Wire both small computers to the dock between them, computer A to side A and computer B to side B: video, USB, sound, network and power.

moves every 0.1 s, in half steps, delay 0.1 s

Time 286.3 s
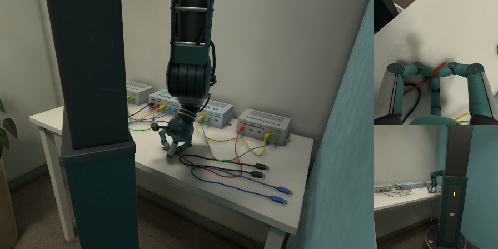C526 R493614428469592523516481597009t500486634i511506632m489506633e505531372

Rt500502500i497498501m504498499
Rt500504498m505497497
hold
R498500498t500506497i499499502m507496496
R500494498
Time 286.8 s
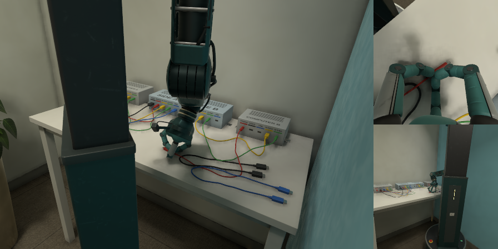C526 R493614428470592523516481597003t500488634i506503629m490506633e505531372

R500488500i498499502m507495495
R500476500t500505497i497498500m506496496
R500460500t500504498i498499501m505497497
R500456498
R500462500t500504498m505497497
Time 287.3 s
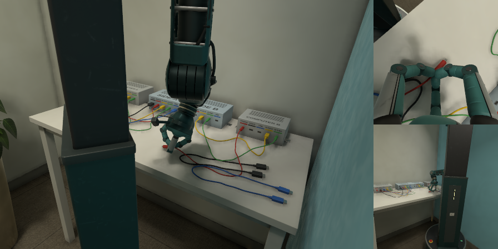C526 R493607428470592523516481597002t500489635i505503632m491505635e505531369

R500474500
hold
hold
hold
hold
R504480520508508500500
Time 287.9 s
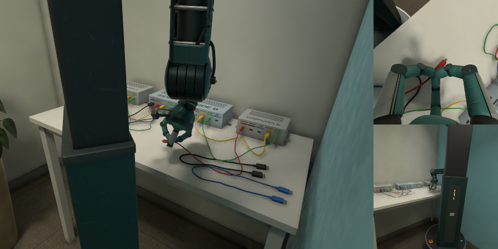C526 R493603428470592523516481597002t500489635i505503633m491505635e505531368

R510462543512520500500
R518460572507540505500
R521474590500558512500
R522488594503568514500
R520498584506570511500t500505498i497498499m507496496
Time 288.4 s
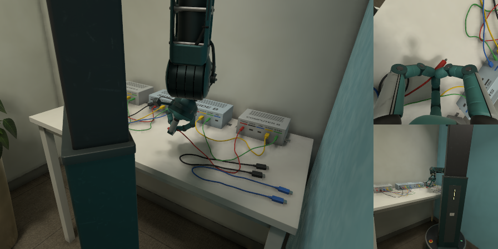C526 R496597441474590535541478588002t500489635i505503633m491505635e506531373

R518500574512570508500
R515502570513572506500t500506497i496497498m508495495
R515504570515572503500t500507495i494497496m509495493
R516508574514570501500t500508494i493496495m510494492
R519516578516570499500
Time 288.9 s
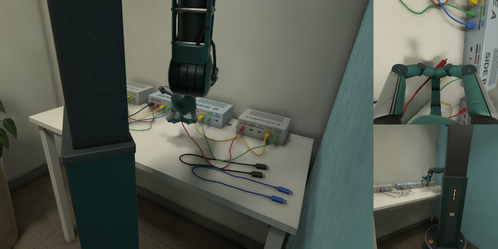C526 R502597462497585552587476544001t500490636i505503634m491505636e506531376

R519524578516568499500
R521534567514560497500
R523538555509546496500
R520530543506526497500
R517516534504510499500
